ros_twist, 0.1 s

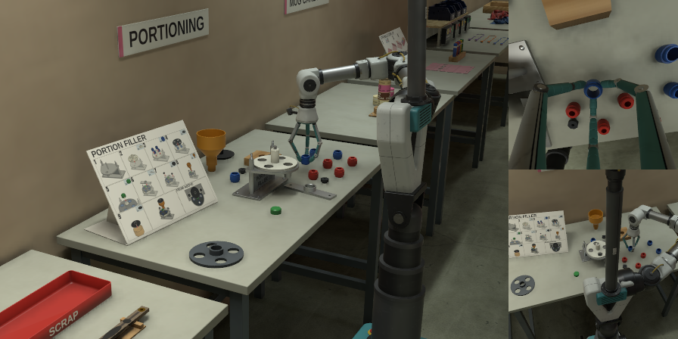R 497 -311 51, 1 0 -100, -63 -78 0, 32, tips 0 -23 198, 19 11 198, -19 11 199. Base. Camera -580 1940 900, 47 -81 -34, -87 -50 0

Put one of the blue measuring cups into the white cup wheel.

twist: {linear: {x: -0.009, y: 0.171, z: 0.165}, angular: {x: -0.03, y: 0.07, z: 0.17}}
gripper: {position: 0.017}
thumb: {thumb_x: 0.000, thumb_y: 0.000, thumb_z: 0.000}
index: {index_x: 0.000, index_y: 0.000, index_z: 0.000}
middle: {middle_x: 0.000, middle_y: 0.000, middle_z: 0.000}
cmd_vel: {linear: {x: 0.000, y: 0.000}, angular: {z: 0.00}}
